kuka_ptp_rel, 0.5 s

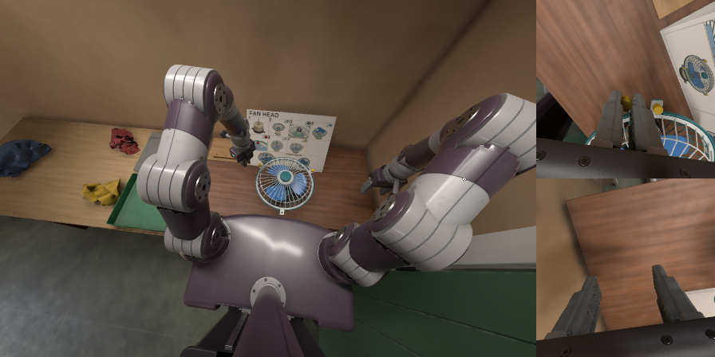R joints 33 11 35 107 -1 26 -32, 328 -364 229, -1 0 -100, -1 100 0, 60. L joints -4 21 34 100 -1 24 -123, 414 162 193, 1 0 -100, 79 -61 0, 13. Torso joints 778. Base. Camera 5 7 873, 45 6 -89, 13 -99 0

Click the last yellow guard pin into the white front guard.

R: PTP_REL {A1 -0.02, A2 0.05, A3 -0.01, A4 -0.05, A5 -0.01, A6 0.03, A7 0.03}
L: PTP_REL {A1 -14.77, A2 -8.98, A3 3.17, A4 10.77, A5 -0.68, A6 -4.80, A7 -5.33}
L: GRIP(0.3)
